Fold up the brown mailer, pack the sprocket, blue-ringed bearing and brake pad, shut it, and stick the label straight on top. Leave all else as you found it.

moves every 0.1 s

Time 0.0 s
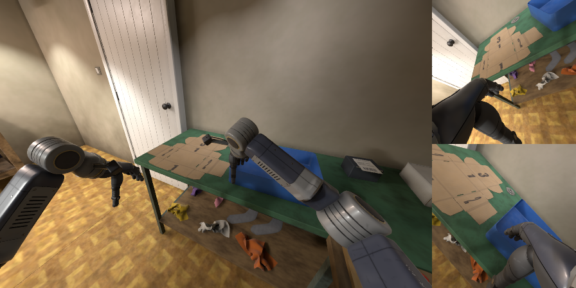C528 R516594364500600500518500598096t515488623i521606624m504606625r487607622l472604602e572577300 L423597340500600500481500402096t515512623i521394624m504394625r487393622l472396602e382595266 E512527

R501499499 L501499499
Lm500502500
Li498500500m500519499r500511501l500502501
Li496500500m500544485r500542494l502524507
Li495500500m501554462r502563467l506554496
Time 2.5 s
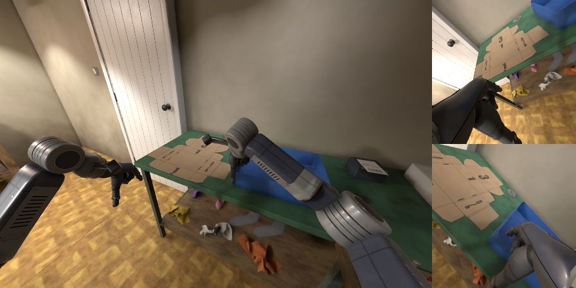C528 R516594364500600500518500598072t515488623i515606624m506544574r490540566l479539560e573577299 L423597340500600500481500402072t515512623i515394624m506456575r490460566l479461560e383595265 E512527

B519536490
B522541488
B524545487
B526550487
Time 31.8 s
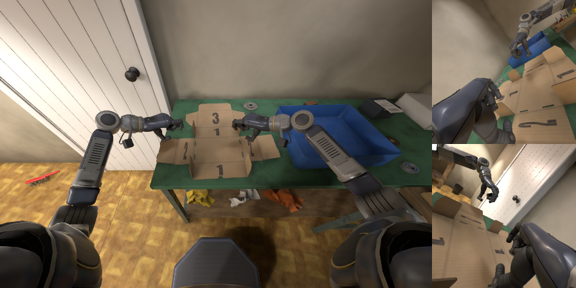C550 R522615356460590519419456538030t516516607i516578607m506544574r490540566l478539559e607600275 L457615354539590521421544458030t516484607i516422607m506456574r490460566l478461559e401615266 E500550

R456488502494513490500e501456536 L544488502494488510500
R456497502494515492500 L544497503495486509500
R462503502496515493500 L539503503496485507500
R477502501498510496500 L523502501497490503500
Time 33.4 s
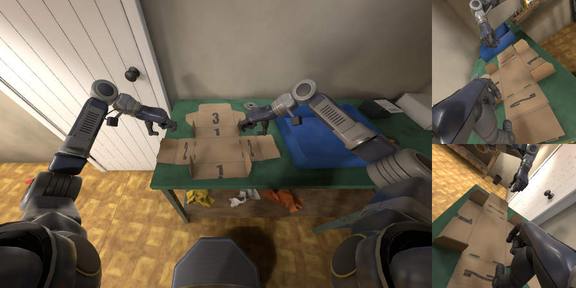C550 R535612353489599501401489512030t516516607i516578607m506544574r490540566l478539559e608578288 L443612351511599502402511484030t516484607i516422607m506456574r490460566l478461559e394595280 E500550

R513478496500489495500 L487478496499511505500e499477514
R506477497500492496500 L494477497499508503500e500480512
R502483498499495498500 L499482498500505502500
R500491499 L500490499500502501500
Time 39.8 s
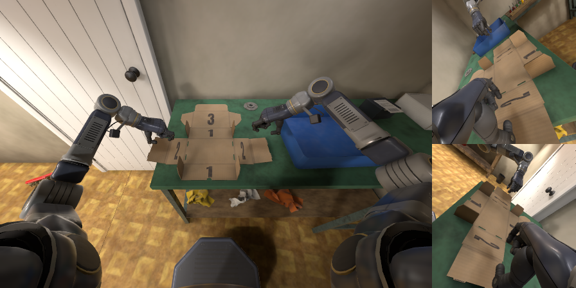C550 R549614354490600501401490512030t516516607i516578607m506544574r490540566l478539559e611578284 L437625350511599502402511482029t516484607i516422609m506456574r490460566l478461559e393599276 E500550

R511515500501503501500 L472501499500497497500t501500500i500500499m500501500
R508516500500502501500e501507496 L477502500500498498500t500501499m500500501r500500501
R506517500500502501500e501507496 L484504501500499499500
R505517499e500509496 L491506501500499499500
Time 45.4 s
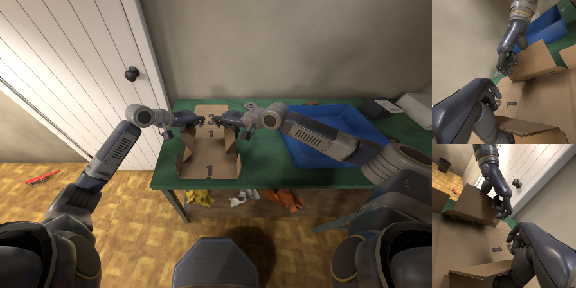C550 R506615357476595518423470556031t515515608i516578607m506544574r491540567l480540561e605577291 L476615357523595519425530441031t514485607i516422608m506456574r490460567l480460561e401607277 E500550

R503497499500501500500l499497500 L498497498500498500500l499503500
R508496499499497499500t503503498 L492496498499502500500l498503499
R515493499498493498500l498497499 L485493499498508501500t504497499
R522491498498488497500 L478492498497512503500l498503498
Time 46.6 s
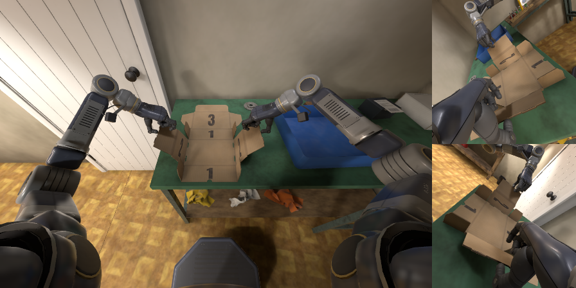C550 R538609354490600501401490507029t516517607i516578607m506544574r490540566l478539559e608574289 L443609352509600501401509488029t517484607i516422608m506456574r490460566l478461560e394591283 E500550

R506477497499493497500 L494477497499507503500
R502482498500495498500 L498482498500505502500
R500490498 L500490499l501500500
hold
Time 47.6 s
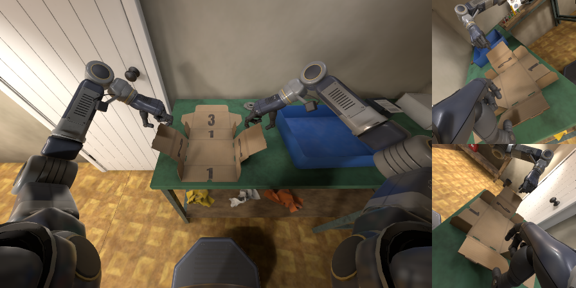C550 R539603353493600500400493502050t518506620i517593622m505550601r490540566l478539559e607570291 L442603351507600500400507494029t516484607i516422608m506456574r490460566l479461560e394585286 E500550

Rt497478507i505516506m501557535
Rt499486501i505505501m502547514
Rt500495500i503503500m501527502
Rt500498499
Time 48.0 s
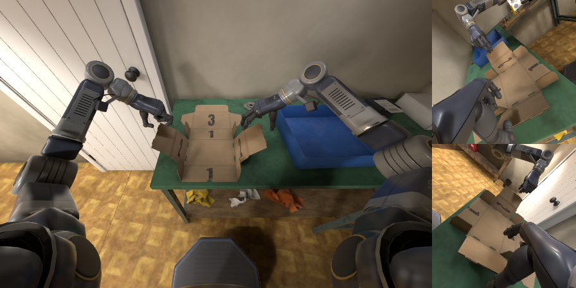C550 R539603353493600500400493502096t516489623i523605625m506605626r490540566l478539559e607570291 L442603351507600500400507494029t516484607i516422608m506456574r490460566l479461560e394585286 E500550

Rm500503500
hold
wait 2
Lt501503505i500496507m500500507
Lt502510513i502486515m499496525
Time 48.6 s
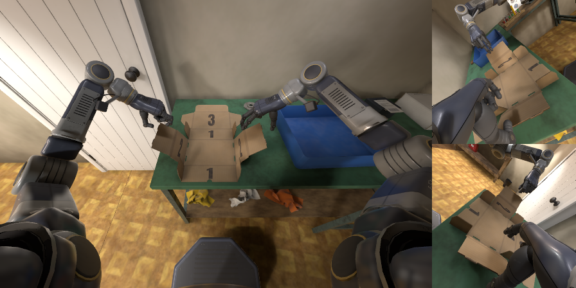C550 R539603353493600500400493502096t515488622i523606624m506606626r490540566l478539559e607570291 L442603351507600500400507494031t516485608i516421610m506457576r490460566l479461560e394585286 E500550

Lt498520516i503478515m499472545
Lt497523510i507480508m500448541
Lt501516503i506491502m501448522
Lt500507500i504496500m502465505
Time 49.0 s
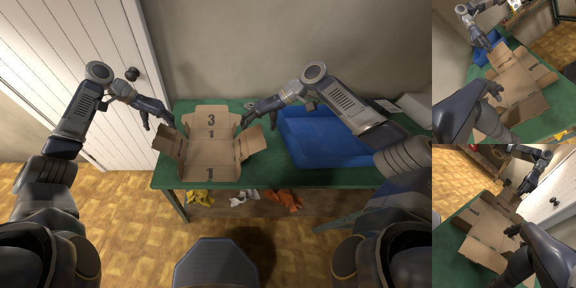C550 R539603353493600500400493502096t515488622i523606624m506606626r490540566l478539559e607570291 L442603351507600500400507494091t516509624i522396625m506410626r490460566l479461560e394585286 E500550

Lt500503499m501484499
hold
Lm500498500
hold
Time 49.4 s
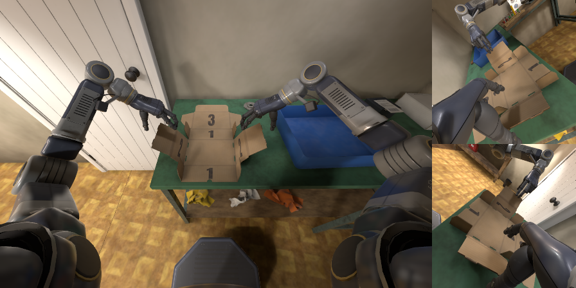C550 R539603353493600500400493502096t515488622i523606624m506606626r490540566l478539559e607570291 L442603351507600500400507494096t516512623i523396625m506394625r490460566l479461560e394585286 E500550

hold
hold
R499499496500500499500t500504502i500497501m500498500l501500501e500495501 L504499498t500496501i501501500m500502500
R497499492t500517502i500486501m500490500 L509498496500501501500t500485502i501510501m500510500e501497502
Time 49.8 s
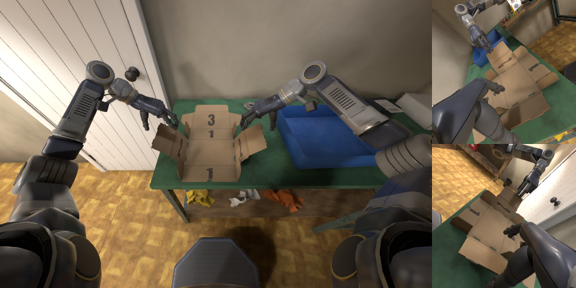C550 R539603352494600500400494502096t515490623i523604625m506605626r490540566l479539560e607569291 L444603351507600500400507495096t515510623i524399626m506395625r490460566l479461560e394585286 E500550

R494498487500499499500t500517502i500485501m500488500 L517498495t500483501i500510500m500512500e502496504
R491498482500499499500t500512500i500489500m500489500 L523497494500501502500t500487500i500508499m500512500
R490498479t500509500i500489500m500489500 L527496493500502502500t499489500i500508499m500512500
R490498479500500499500t500512500i500488500m500489500 L528496493500502502500i500511500m500512500
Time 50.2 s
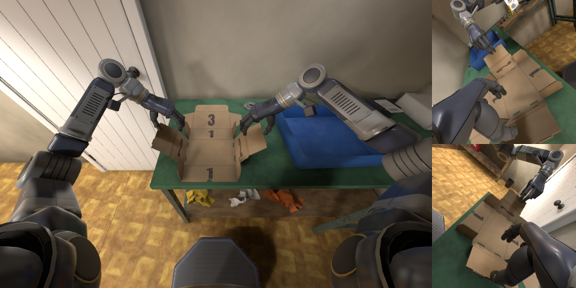C550 R536602345495600500400495501064t515508625i523585626m506589626r490540566l479539560e609569288 L454602349504600500400504497064t515491624i524412625m506412625r490460566l479461560e396584288 E500550

R490498478500499498500t500513500i500489500m500488500 L528500494500501502500i500501500m500503500
R489497478500499498500t500510500i500488500m500488500e503495497 L526504495500501502500t501487499i500502500m500502499r500500499l500500499
R489497479t500509500i500490500m500488500e504494495 L525509496t500498500i500503500m500504500r499500500l500499500
R490497479499499499500t500502500i500494500m500493500 L523513498t500499500r500500501
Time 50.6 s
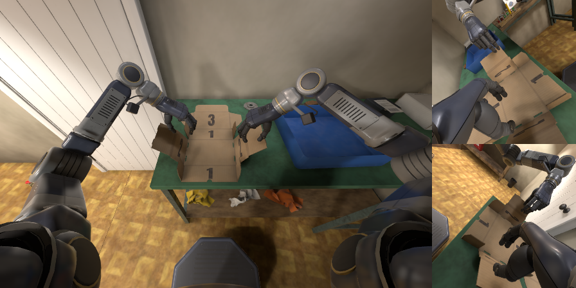C550 R531602336497600500400497500036t515521625i523571626m506574626r490540566l479539560e611568286 L465605348501600500400501498051t515484624i524417626m506418625r490460566l479461559e400586292 E500550

R490498478500499498500t500503500i500497500m500494500 L522516498t500503500i500504500m500504500r500500501
R489500478t500503499i500497499m500497499l500500499 L522519498t501490498i500504499m500504499r500500499l500500499
R490501480500500499500t501514497i500493499m500493498r500500498l500501498 L522517499t501478496i499509499m500509498r500500497l500500497
R491505483t500503499i500498499m500498499r499500500l500501500 L522517499t500503500i500501500m500500501r500499500l500501500
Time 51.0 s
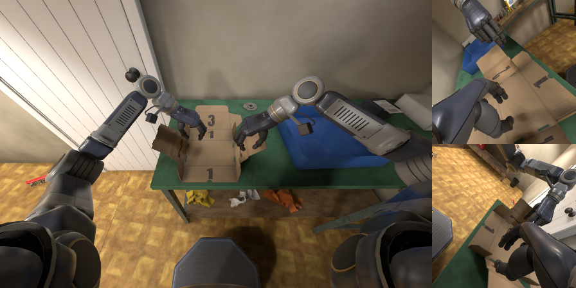C550 R527603327500600500400500499022t516529623i523565625m506567624r490540565l479539559e612568284 L475614348501600500400501498031t516471622i523424625m506425624r490460564l478460558e404590293 E500550

R492511485t500508498i500497499m500495499r500500498l500500499e501502499 L520519499m500497501r500500501e508508504
R493516487t499495501i500504501m500502501r500500501l500500501 L517521499e507508503
R494518488500499500500 L513522499
R494518488 L510524499
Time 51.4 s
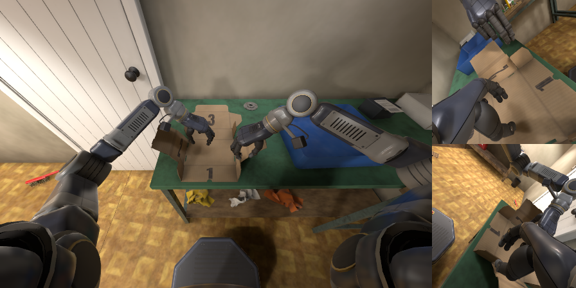C550 R524609322500600500400500498027t515526624i523568626m506568625r490540566l479539559e613569283 L482622348501600500400501498049t515485624i524421625m506421625r490460566l478461559e408593294 E500550

R494518488 L508526499
R494516489 L506524499
R495512492 L504517499
R497508495 L503511499
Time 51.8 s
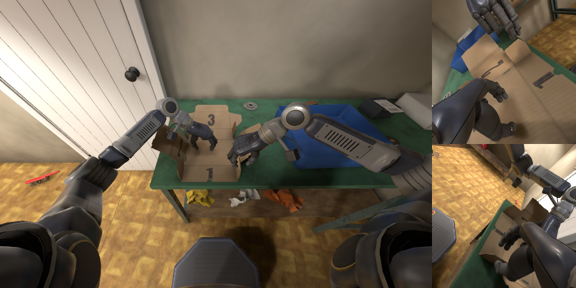C550 R522616318500600500400500498028t515525624i523569626m506569625r490540566l479539560e613573282 L484631348502600500400502498049t515485624i524421625m506421625r490460566l478461559e410598293 E500550

L501505499
R499501498
hold
R500499499
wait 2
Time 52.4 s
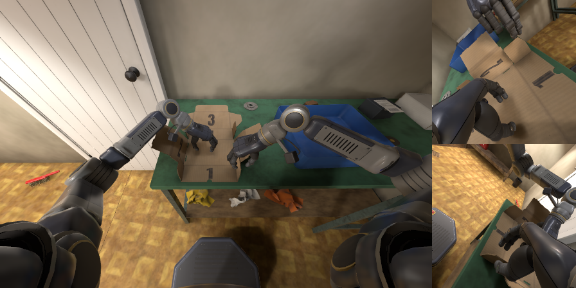C550 R522616317500600500400500498028t515525624i523569626m506569625r490540566l479539560e614574282 L485632348502600500400502498049t515485624i524421625m506421625r490460566l478461559e410599293 E500550

hold
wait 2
R499504499t500504500i500494500m500495500 L499503500
R499509499e499501501 L499508500
R500515499t500504501i500494500m500495500 L500513499
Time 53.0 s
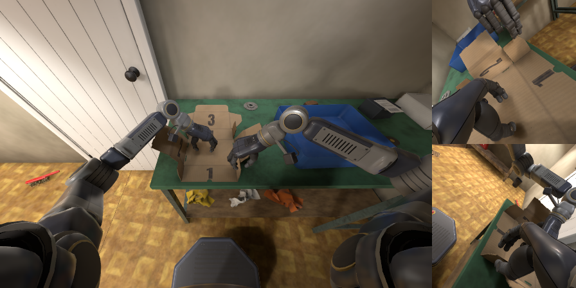C550 R522618317500600500400500498022t515528624i523564626m506565625r490540566l479539560e613574282 L484634348502600500400502498049t515485624i524421625m506421625r490460566l478461559e410599292 E500550

R500519499t500503501i500494500m500495500 L500514498e500504497
R500517499t500504500i500494500m500495500 L500514498e500503498
R500511498t500506500i500494500m500495500 L499513499
R498506499t500506500i500494500m500495500 L499515499
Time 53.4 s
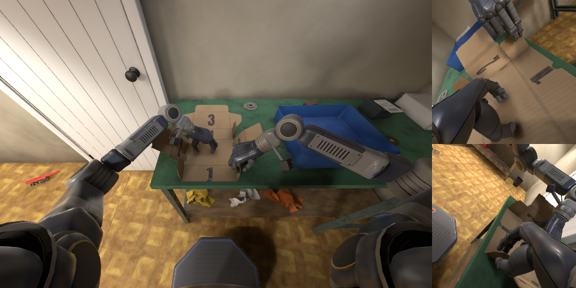C550 R522625318500600500400500498010t515533625i524557626m506559625r490540566l479539560e613577282 L484637349501600501400501498050t515486624i524421625m506421625r490460566l478461559e410600293 E500550

R496502501t500505500i500493500m500495500 L499517499
R496500502t500506500m500495500 Lt500499501i500499500
R496500502t500506500m500495500
Rt500506498i499495498m500498499 L498517499t500498502
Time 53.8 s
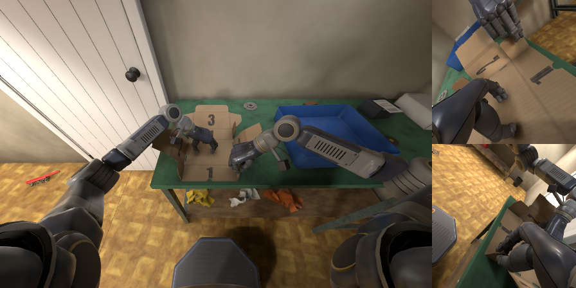C550 R520626318500600500400500498000t515537626i524553626m506553626r490540566l479539560e612578283 L485637349501600501400501498050t515487624i524422625m506421625r490460566l478461559e411600294 E500550

Rt501513494i498491496m500496496r500500498l500500498 Li500498501m500499501
R500498504t502521491i497488495m499493495r500500497l501500497
R500495508t502522491i496488495m499493496r500500497 Lm500498501
R499492514r500500497l501501497 Lt499498501
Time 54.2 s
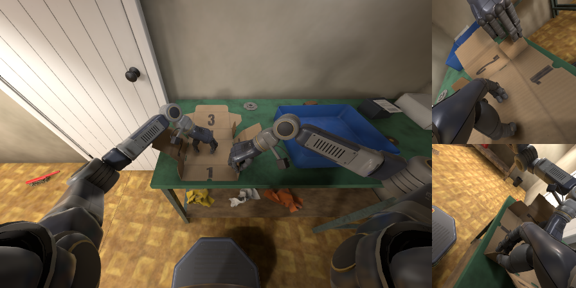C550 R520625320500600500400500498000t515539624i524552626m506552624r490540563l479539557e612578284 L485637349500600501400500498049t515486625i524422626m506421625r490460566l478461559e411600294 E500550

R499490520i496487495r500500497 Li500497500
R500491525m500492496r500500497l500500498e493491512 Lt499498500
R500494528r500500497l500500498e491493513 Li501497500m500498500
R500499530
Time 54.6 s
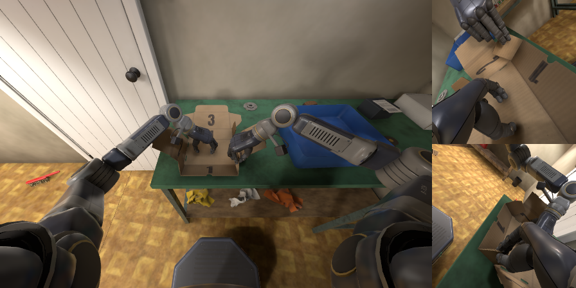C550 R520621328500600500400500498000t517540624i524552626m507553625r490540560l479540554e609575289 L485637350500600501400500498050t515486625i523421625m506421625r490460566l478461559e411600294 E500550

R501503530t499520492r500501497l500501498
R501508529
R501512527
R501515525t499519492r499501499l500501499e490502510
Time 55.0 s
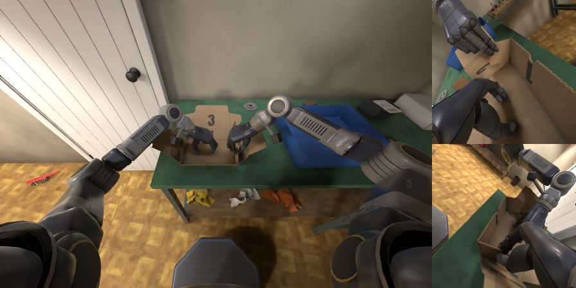C550 R520622339499600500400499498000t516540624i524552626m507553625r490541557l478541552e604577294 L485638350500600501400500498050t515485624i524421625m506420625r490460566l478461559e411600294 E500550

R501516522e490503509
R501514516
R500511510r500502499
R500508505 Lt499499500
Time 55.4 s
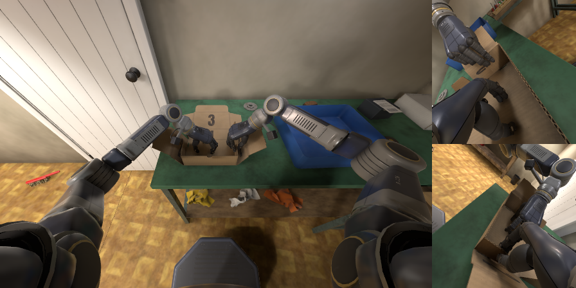C550 R520627346499600500400499498000t515540624i524552626m507553625r490542556l478542551e600578297 L485638349500600501400500498050t515486624i524421625m506420625r490460566l478461559e411600294 E500550

hold
R501503501
R501503501500500499500
hold
Rt500515494i498490496m499494497 Lt498499501m500499501
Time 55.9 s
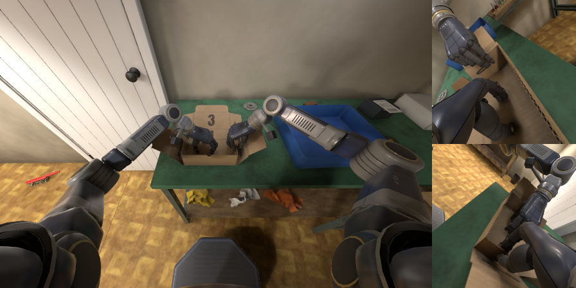C550 R520627346500600500400500498000t515540624i524552626m507553625r490543556l478542551e600578297 L485638349501600501400501498050t515486624i524421625m506420625r490460566l478461559e411600294 E500550

R500502500t500505498i499496499m500498499
R500501500t500499500i500501500m500501500
R501499499t500498500i500502500m500502500
R501498499t500497500i500504500m500504500 Lt498498501
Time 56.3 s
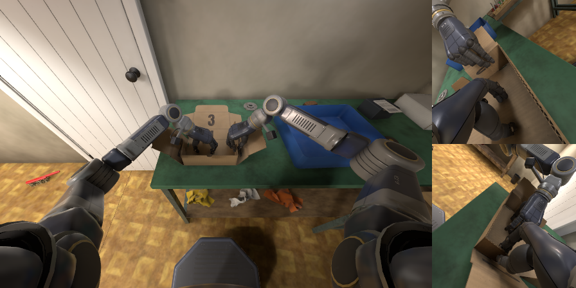C550 R520627346500600500400500498001t515537624i524552626m507554625r490543556l478542551e600578297 L485638349500600501400500498050t515486624i524421625m506421625r490460566l478461559e411600294 E500550

R500496500t500497500i500507501m500505500 Li500499501
R499495502501500500500t500489499i499516498m500512500r500498504l501498503
R499495507502500500500t500487499i500519499m500512500r500499504l500499503
R499494514503500500500t500492500i500513498m499509501r500498506l500498505 Li500498500
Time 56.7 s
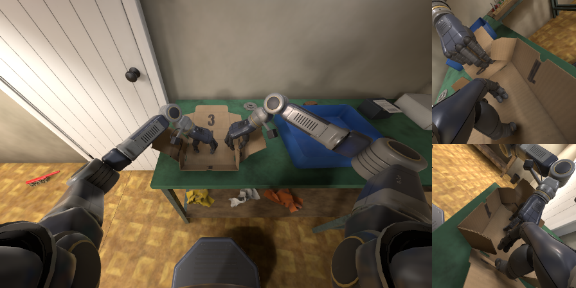C550 R520625347500600502400500498023t515527624i523565626m507565625r490541559l478541554e600577297 L485637349500600500400500498050t515486625i524421626m506421626r490460566l478461559e411600294 E500550

R500494522505500500500i501505500r500500504l500499503 Lt498498500
R500495527506500500500r500500504l500500503e492495508
R500498530506500500500i500499500r500500502l501500502e490496509 Li499499500
R499501532506500500500r500500502e487500510
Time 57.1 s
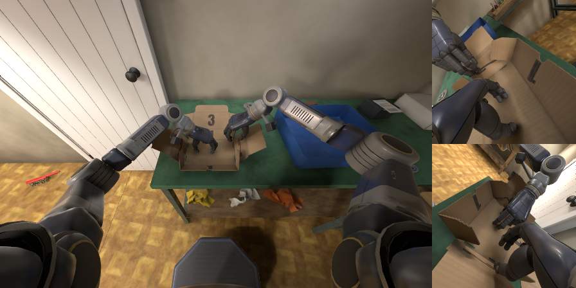C550 R520623358500600510400500498030t515524624i524570626m506569626r490541564l478540558e596575300 L485637349500600500400500498050t515486625i524421626m506421625r490460566l478461559e411600294 E500550

R499505534506500500500l501500501e484500512
R500508534505500500500r500500502l500500501 Li500499499
R500508534505500500500r500499501
R500508531504500500500r500499501l500499501
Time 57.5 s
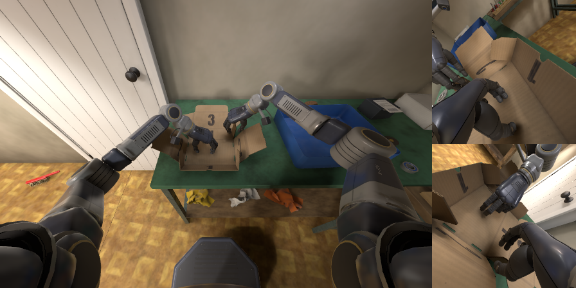C550 R519625373500599517400500498030t515524624i523569626m506569626r490541566l478540559e588576305 L485637349500600501400500498051t515486624i524420625m506421625r490460566l478461559e411600294 E500550

R500506523503500500500 Lt497497500
R499504515503500500500 Li500501501
R499502508
hold
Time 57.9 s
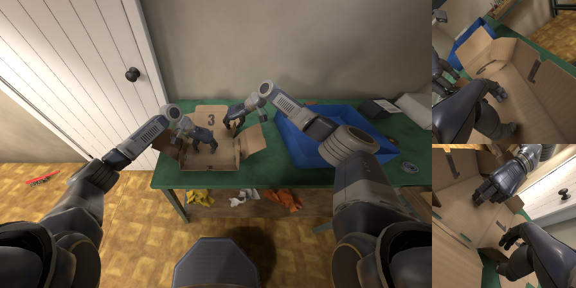C550 R519627380499598521400500498030t515524624i523569626m506569626r490540566l478539560e583577308 L485637349500600501400500498051t515486624i524420625m506421625r490460566l478461559e411600293 E500550

hold
Li500501500
hold
Lt497496500
R500501501
R500502502
Li500502500m501498500
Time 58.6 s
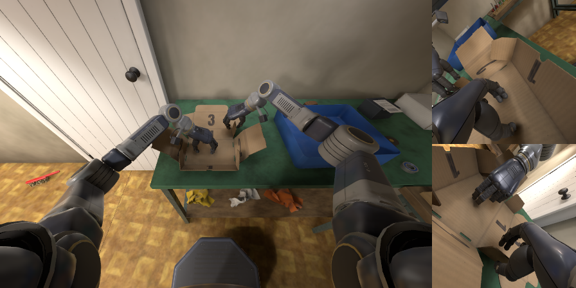C550 R519627381499598521400500498030t515524624i523569626m506569626r490540566l478539560e583577308 L485637349501600501400501498051t515486624i524420625m506421625r490460566l478461559e411600293 E500550

R499501501
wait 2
Rt500505500i500494500m500494500
Lm500499501
Ri500494500m500494500
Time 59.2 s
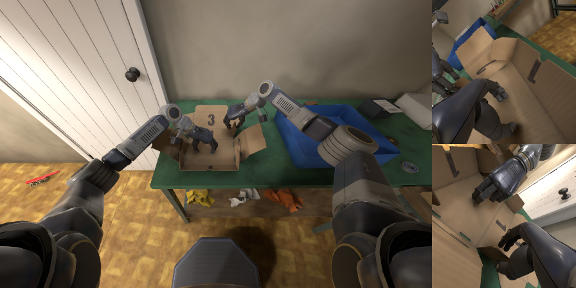C550 R519627381499598521400500498022t515528624i523565626m506565626r490540566l478539560e583577308 L485637349501600500400501498051t515486624i524420625m507420625r490460566l478461559e411600293 E500550

Rt500504500i500494500m500494500 Lt497495501i500503500m499500501
Ri500494500m500494500
Rt499504500i500494500m500494500
Rt499504500i500494499m500494499 Lt497495500
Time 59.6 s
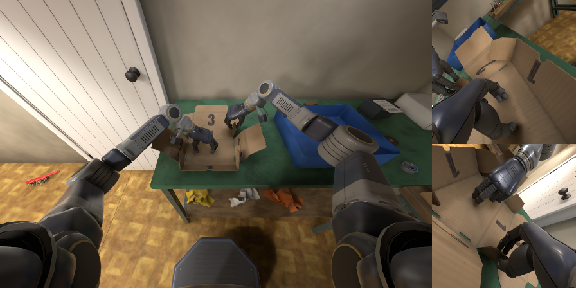C550 R519627381499598521400500498011t515532624i524558626m506557626r490540566l478539560e583577308 L485637349500600501400500498050t515486625i524422625m506420625r490460566l478461559e411600294 E500550

Rt500504500i500494499m500494499
Rt500505500i500495500m500495500
Rt500505500i500496500 Li500500499
R500499498t500501500i500499500m500500499 Lt498495500
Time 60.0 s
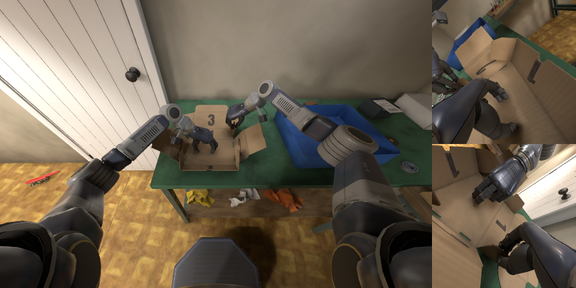C550 R519627381499598521400500498001t515536625i524552626m506552626r490540566l478539560e583577308 L485637349500600501400500498050t515486625i524422625m506420625r490460566l478461559e411600294 E500550

R500497493t501511496i499496498m500495497r500500499l501500499 Li500499500
R500494486t503521491i497492496m499491494r500500497l501500497e514495494 Li500498501
R500493480t504527487i497488494m499488493 Lm500501501
R499494475501500500500t504526488i497488494r500500497l501500497 Lm500501500
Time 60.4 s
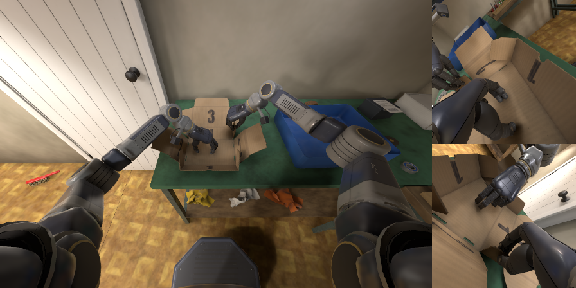C550 R520625375500598522400500498000t514538624i523551625m507551624r490540564l479539557e589576305 L485637349500600500400500498050t515486625i524421625m506420625r490460566l478461559e411600293 E500550

R499498472502500500500m498488494r500500497l501501497
R499503471504500500500t505527488r500500497 Lt498495499m499501500
R500508471506499500500t507527488i497489495r500500497l500500498e522504482
R500513472507499499500r500500497l500500498e521506480
